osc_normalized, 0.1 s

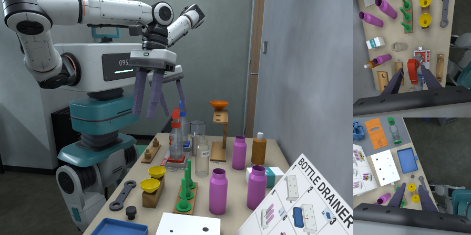R 408 -213 305, -4 -27 -96, -99 13 0, 44. L 326 87 230, 23 12 -96, -85 -45 -26, 61. Base. Camera 821 -724 483, -50 82 -28, 86 52 -1

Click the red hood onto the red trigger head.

[0.000, 0.000, 0.000, 0.000, 0.000, 0.000, 0.31, 0.000, 0.000, 0.044, 0.000, 0.000, 0.000, 0.05, 0.000, 0.000, 0.000]
